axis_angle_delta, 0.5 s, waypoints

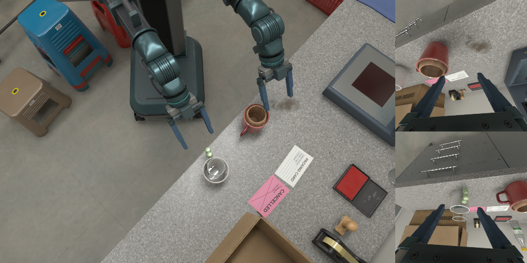R 670 183 138, 55 32 -77, -50 87 0, 80. L 556 445 128, 51 28 -82, -47 88 1, 80. Camera 883 182 947, -27 0 -96, 4 100 -1

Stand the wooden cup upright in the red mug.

right position: 0.0 0.0 0.0
left position: -3.9 6.4 0.5; rotation: 0.16 -0.21 0.96 7.6
